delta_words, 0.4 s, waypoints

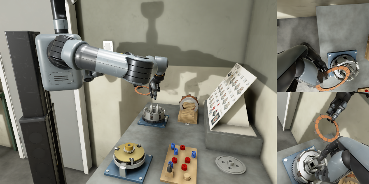R 88 348 1026, 4 99 -12, -16 12 98, 13, tips 17 26 124, 25 67 125, 6 43 75, -13 40 67. L 11 333 1217, 27 32 -91, 9 -95 -30, 0, tips 17 -41 123, 24 -55 124, 6 -54 124, -14 -43 56. Base. Camera 524, 0 30 95, 100 1 0

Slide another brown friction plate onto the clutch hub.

R right 9 down 1 near 147 tipaway 2 cw 6 tipleft 1 open 1t500500500i500500500m500500500r500500500 L right 61 down 25 near 94 tipaway 0t505472485i499516493m500513492r500500500 B500500499
